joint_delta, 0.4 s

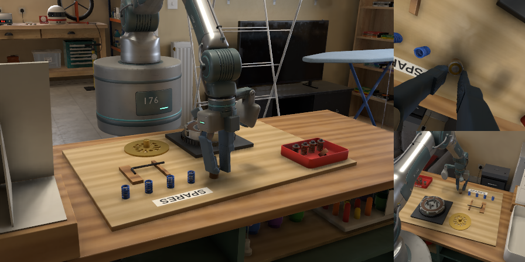R joints 6 63 71 3 42 -17, 725 -65 42, 7 3 -100, -16 99 2, 24. Torso joints 249. Base. Camera 1462 -563 431, -82 47 -32, 49 87 1

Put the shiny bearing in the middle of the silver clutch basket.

R500483505500511501494 B500500500
